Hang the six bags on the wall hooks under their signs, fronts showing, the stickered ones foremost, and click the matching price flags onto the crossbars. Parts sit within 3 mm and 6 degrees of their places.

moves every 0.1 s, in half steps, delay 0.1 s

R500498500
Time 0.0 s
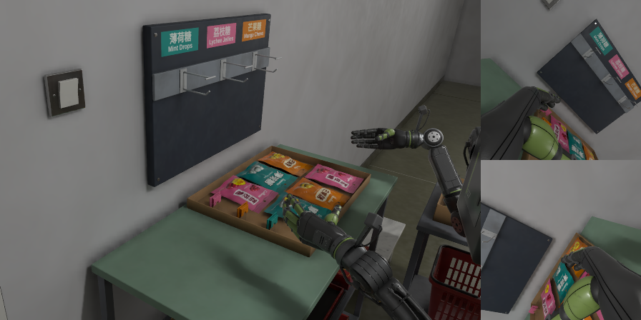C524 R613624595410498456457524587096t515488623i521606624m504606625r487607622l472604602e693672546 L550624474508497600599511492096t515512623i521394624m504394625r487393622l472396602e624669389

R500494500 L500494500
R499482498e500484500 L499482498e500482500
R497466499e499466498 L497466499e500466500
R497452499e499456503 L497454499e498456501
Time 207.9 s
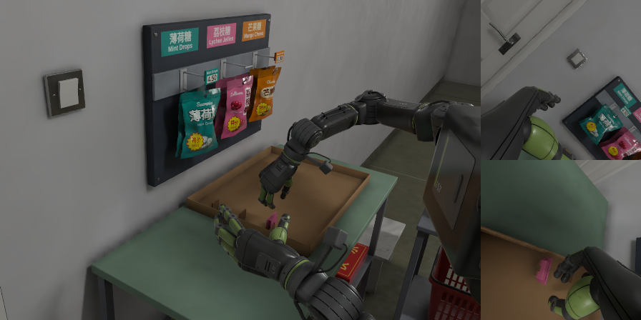C524 R534648517508589546430537439028t515525624i524568626m506569625r490540566l479539559e600589562 L512601421493497600599511507096t515512623i521394624m504394625r487393622l472396602e598646348

R503490497502432480500
R501490496498432486500
R501488497493432490500
R500488500491432492500e498492501
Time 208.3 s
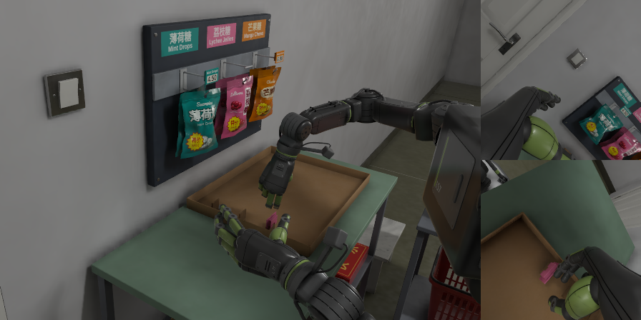C524 R534646516495588547474544414028t515525624i524568626m506569625r490540566l479539559e599587562 L512601421493497600599511507096t515512623i521394624m504394625r487393622l472396602e598646347

R501488504489430493500e498492501
R502490506487430493500e498494501
R504494507487434498500
R506496505485436505500
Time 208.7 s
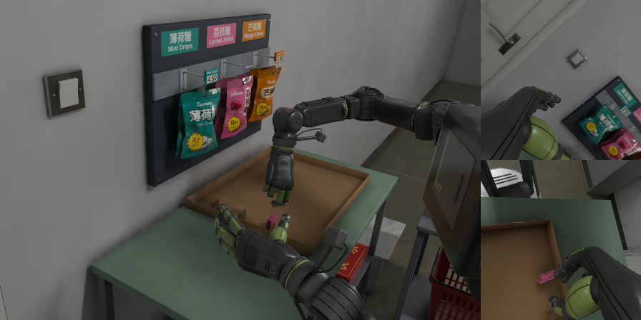C524 R533645517478592531523536409028t515525624i524568626m506569625r490540566l479539559e598586562 L512601421493497600599511507096t515512623i521394624m504394625r487393622l472396602e598647347

R505500503480436510500
R504502501477438513500
R504504499475440514500
R502508499474440512500
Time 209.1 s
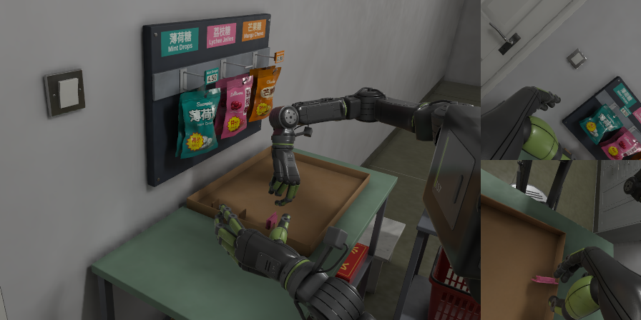C524 R533645516462593502560526424028t515525624i524568626m506569625r490540566l479539559e601588563 L512601421493497600599511507096t515512623i521394624m504394625r487393622l472396602e598647348

R500514494476446512500
R499522490480456510500
R500526492488472508500
R499526496495488504500
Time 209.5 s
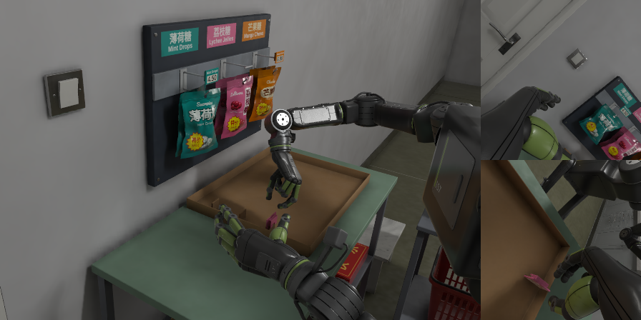C524 R533648514460588474581521445028t515525624i524568626m506569625r490540566l479539559e600591561 L512601421493497600599511507096t515512623i521394624m504394625r487393622l472396602e598647347

R501516497
hold
hold
hold
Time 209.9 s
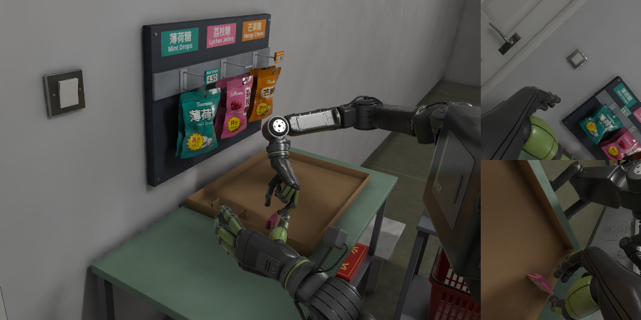C524 R533652513460586470583520448028t515525624i524568626m506569625r490540566l479539559e599593561 L512601421493497600599511507096t515512623i521394624m504394625r487393622l472396602e598647348

R501508497500498500500
R501518497500496500500
R503528497501496502500e495502497
R504534499e497506497
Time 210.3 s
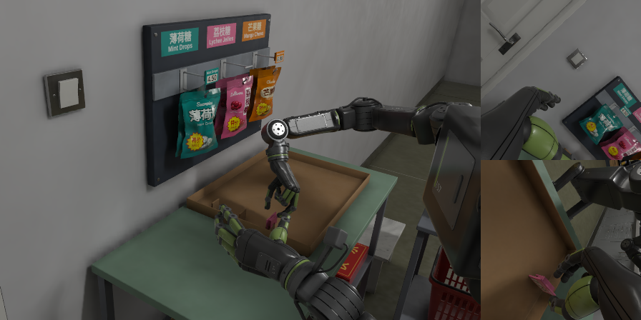C524 R533655513460586469584520450028t515525624i524568626m506569625r490540566l479539559e599594560 L512601421493497600599511507096t515512623i521394624m504394625r487393622l472396602e598647348

R504532499500498500500
R504526499
R502518499
R501510497
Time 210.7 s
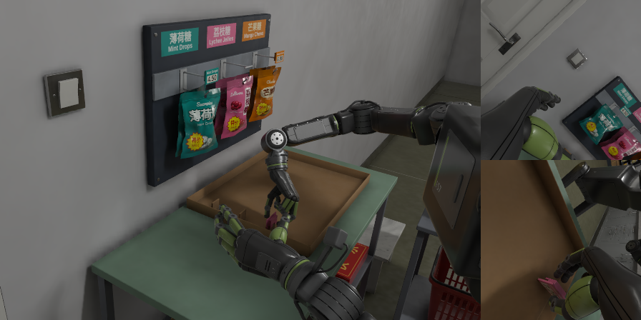C524 R533662513461586468585521451028t515525624i524568626m506569625r490540566l479539559e598596559 L512601421493497600599511507096t515512623i521394624m504394625r487393622l472396602e598646347

R501504497
hold
hold
Rt500504500i500494500m500495500
hold
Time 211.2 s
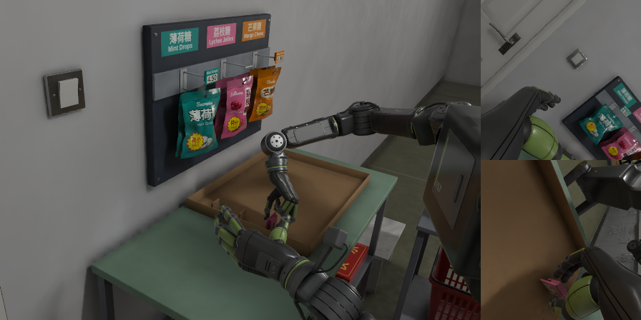C524 R533663513461586468585521451028t515525624i524568626m506568625r490540566l479539559e598597559 L512601421493497600599511507096t515512623i521394624m504394625r487393622l472396602e598646347

Rt500504500i500494500m500495500
Rt500504500i500494500m500495500
Ri500494500m500495500
Rt500503500i500494500m500495500
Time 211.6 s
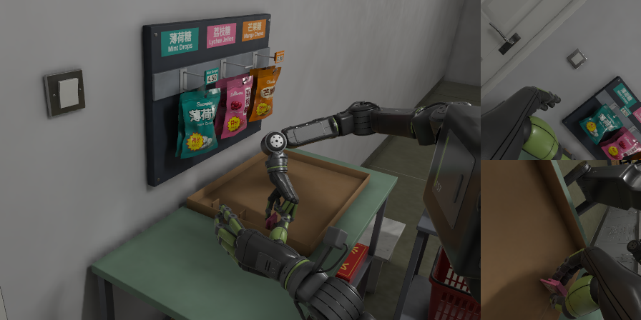C524 R533663513461586468585521451015t515531624i524560626m506562625r490540566l479539559e598597559 L512601421493497600599511507096t515512623i521394624m504394625r487393622l472396602e598646347

Rt500504500i500493499m500495500
Rt500504500i500496499m500495500
Rt500499500i499499499m500495500
Rt500502499i499497499m500499499
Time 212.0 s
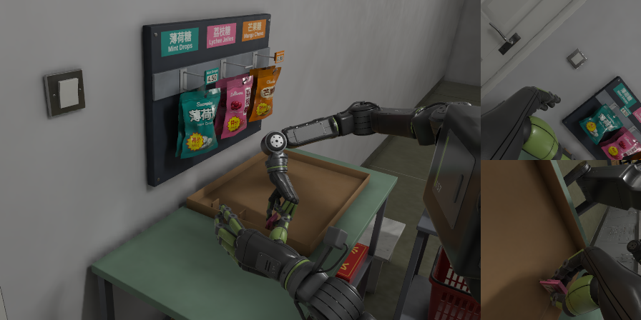C524 R533663513461586468585521451009t515532625i525556626m506556626r490540566l479539559e598597559 L512601421493497600599511507096t515512623i521394624m504394625r487393622l472396602e598646347

Rt501507498i499495499m500498499r500500499
Rt501512497i499494499m500498498r500500497l500500497
Rm500497498l501500497
R502494499m499496498r500500497
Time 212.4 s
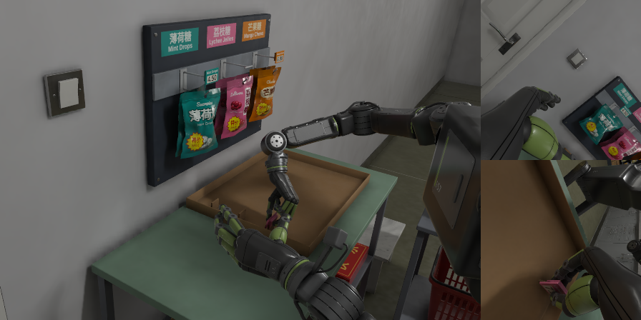C524 R533663513461586468585521451008t515533624i524555626m507556626r490540565l479539559e598597559 L512601421493497600599511507096t515512623i521394624m504394625r487393622l472396602e598646347

R502490499t501509498i499494498r500500497l501501497
R501484497
R501480497r500500497l500500498
R501476497r500500497l500500498
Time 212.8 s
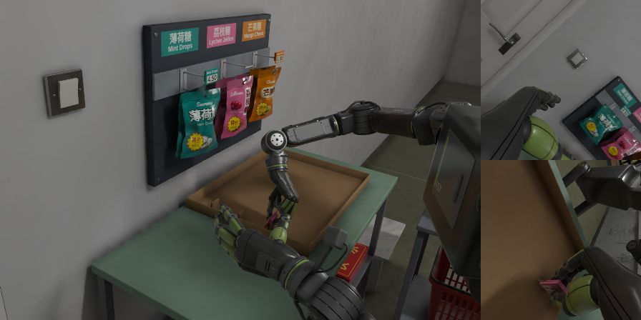C524 R533662513461586468585521451007t514533624i525555626m506556625r490540561l479540555e598596559 L512601421493497600599511507096t515512623i521394624m504394625r487393622l472396602e598646347

R502476499
R502484499
Rr500501498l500501499
hold
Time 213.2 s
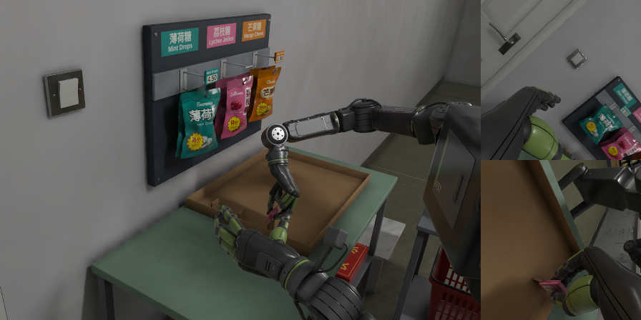C524 R533657513461586468585521451007t514533624i525555626m506556625r491540558l479540552e599595560 L512601421493497600599511507096t515512623i521394624m504394625r487393622l472396602e598646347

hold
R501484497t503524491i497488495m500489495r499502500l500501500
R500468500500504500500t506542477i494478489m499480488r499501501l500500501
R497446505499518496500t510554460i492470482m498472481r499501500
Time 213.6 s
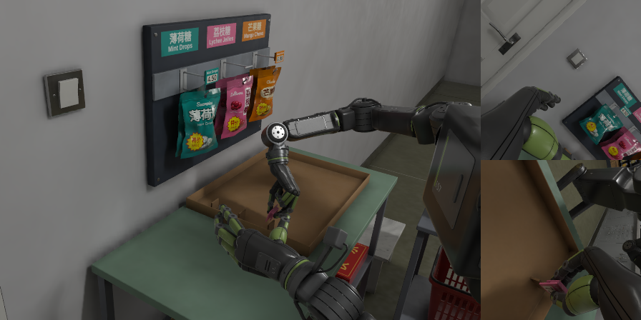C524 R533654513460586469584521450005t514534624i525554626m507556625r490542557l478541552e599594560 L512601421493497600599511507096t515512623i521394624m504394625r487393622l472396602e598646347

R493430511496532489500t511553460i492470482m497472480l500500499
R488420514496548480500t512553460i491469481m498470479r500501499l500501499e505468509
R484416517496558474500i492468480r500501499l500501499
R484414516499560469500r500501499
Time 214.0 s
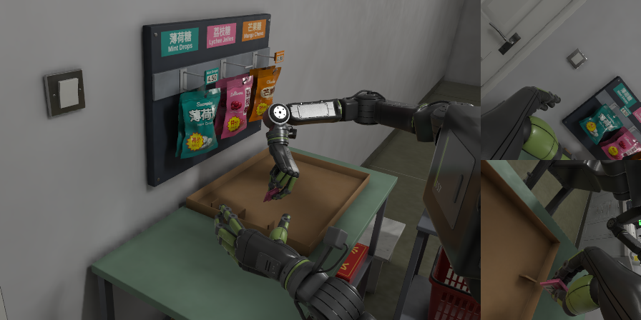C524 R530638517464591480565509424004t514536623i524554626m506556625r490543557l478542552e600588562 L512601421493497600599511507096t515512623i521394624m504394625r487393622l472396602e598647348

R483410514500560466500
R485404513502560468500
R490400514505558469500
R496396514508558472500e492452500
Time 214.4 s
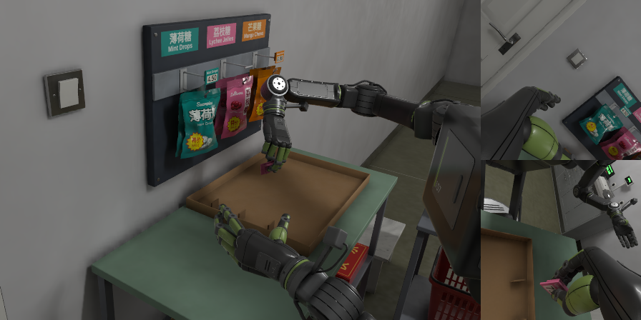C524 R528618521482598494527499404004t514536623i524554626m506556625r490543556l478542551e598581562 L512601421493497600599511507096t515512623i521394624m504394625r487393622l472396602e598647348

R498392513511560476500
R500390515513562481500
R499392517514562485500
R498398521518564492500
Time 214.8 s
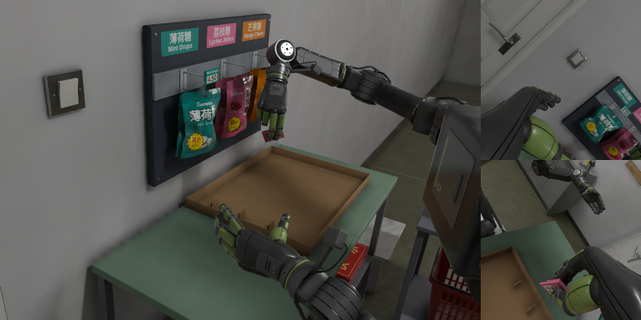C524 R528598525496600507487507401004t514536623i524554626m506556625r490543556l478542551e598573562 L512601421493497600599511507096t515512623i521394624m504394625r487393622l472396602e598646347

R497408524523564499500
R496420526525564505500e510454497
R494428527523564507500e505456494
R491436530523564512500e505462494
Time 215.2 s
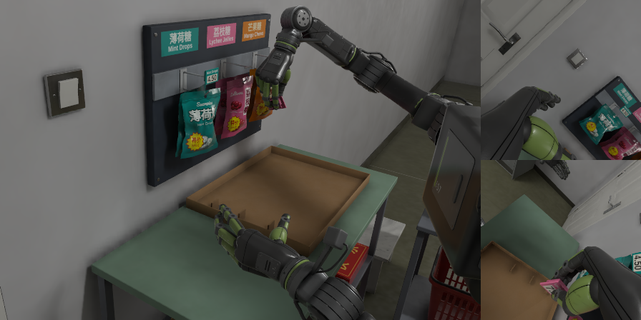C524 R526577533505597526438523425004t514536623i524554626m506556625r490543556l478542551e599561561 L512601421493497600599511507096t515512623i521394624m504394625r487393622l472396602e598647347

R489444531523564514500
R487450531522564516500
R485454534520566517500
R485456534518566517500
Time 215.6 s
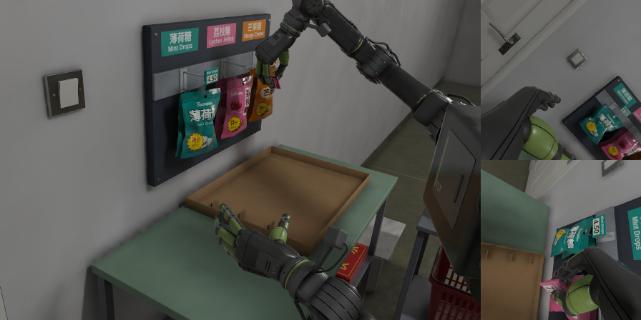C524 R523566541509592538408522468004t514536623i524554626m506556625r490543556l478542551e598554559 L512601421493497600599511507096t515512623i521394624m504394625r487393622l472396602e598646347

R484460534518564517500
R482464535516564518500
R480464536514566519500e478470476
R476464537514566517500
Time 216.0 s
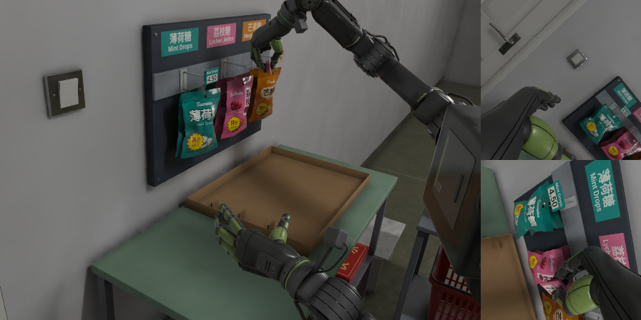C524 R518558549517589542402510518004t514536623i524554626m506556625r490543556l478542551e594548555 L512601421493497600599511507096t515512623i521394624m504394625r487393622l472396602e598646347

R472466538511560515500
R460474540507544510500
R452480540503526503500
R459492530503510501500
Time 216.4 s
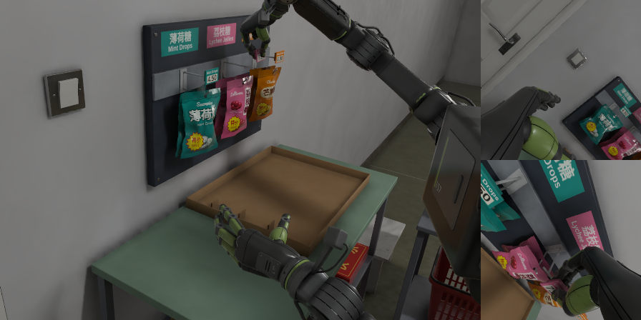C524 R510552558524589539414501551004t514536623i524554626m506556625r490543556l478542551e584543546 L512601421493497600599511507096t515512623i521394624m504394625r487393622l472396602e598647348

R472500519
R488502510502500499500
hold
R501498497
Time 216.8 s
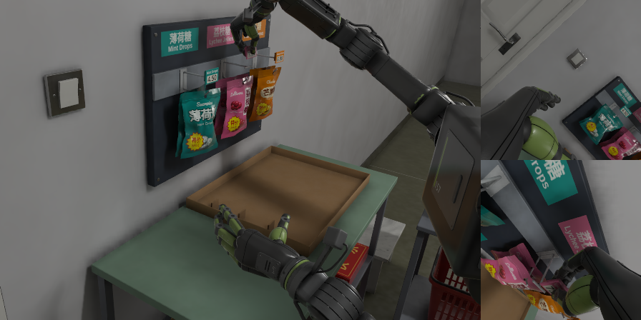C524 R506553561525588540415501552004t514536623i524554626m506556625r490543556l478542551e582543544 L512601421493497600599511507096t515512623i521394624m504394625r487393622l472396602e598647347

hold
R501500497501498502500
R503504497502500506500
R504508499501500510500
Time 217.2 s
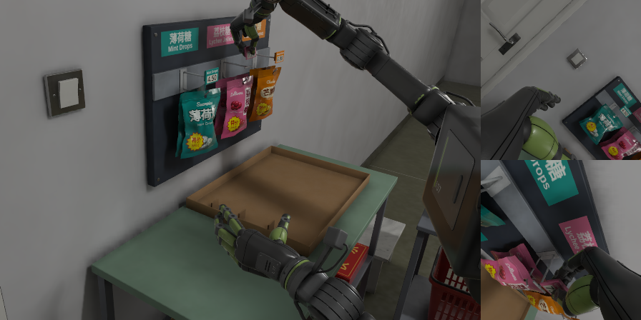C524 R506553561523589540415498552004t514536623i524554626m506556625r490543556l478542551e582544545 L512601421493497600599511507096t515512623i521394624m504394625r487393622l472396602e598647347

R504516501502500514500
R506520500503500516500
R504520501502500514500
R502518499e512508513
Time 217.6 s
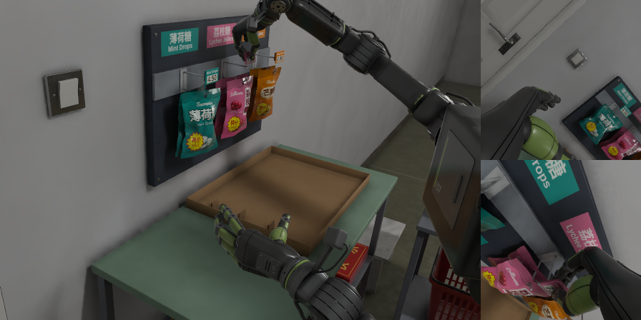C524 R506557561514590542415489552004t514536623i524554626m506556625r490543556l478542551e586547549 L512601421493497600599511507096t515512623i521394624m504394625r487393622l472396602e598647347

R500514500501502502500t512552462i491467480m498469478
R500512500
R499512498
R499512498
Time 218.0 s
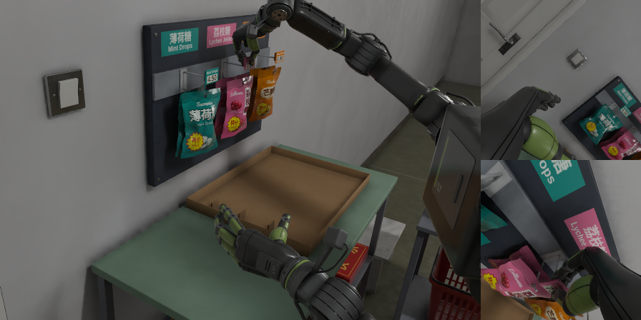C524 R505561561513590542416488553004t514535624i524554626m506555625r490543556l478542551e587549551 L512601421493497600599511507096t515512623i521394624m504394625r487393622l472396602e598646347

R502510499
R502508499
hold
hold
R500508500
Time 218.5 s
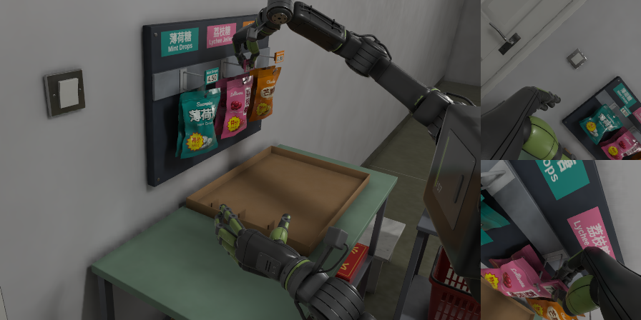C524 R506562561513590542416487553004t513535623i524554626m506555625r490543556l478542551e588550552 L512601421493497600599511507096t515512623i521394624m504394625r487393622l472396602e598646347

R501514502
R501520504
R501524504
R502530506t512553460i491469481m498471480
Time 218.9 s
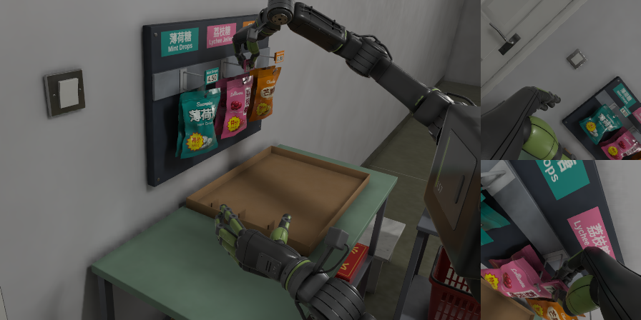C524 R506562561512590542416486552004t513536623i524554626m506556625r490543556l478542551e588550552 L512601421493497600599511507096t515512623i521394624m504394625r487393622l472396602e598646348

R502534508
R500534508
R500536508
hold
hold
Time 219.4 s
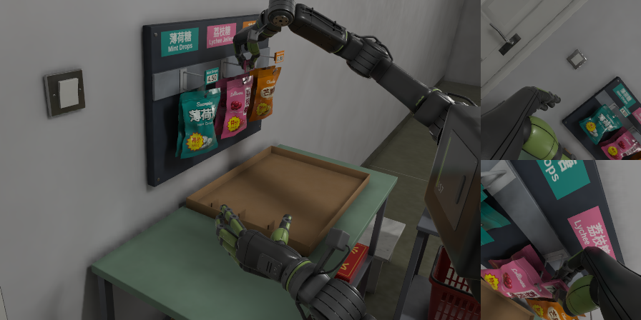C524 R506563561511590543416485552003t512536623i524554626m506556625r490543556l478542551e588551553 L512601420493497600599511507096t515512623i521394624m504394625r487393622l472396602e598646348

R500534508
R500528506
R500522506
R499518504
R499512503
R501506502
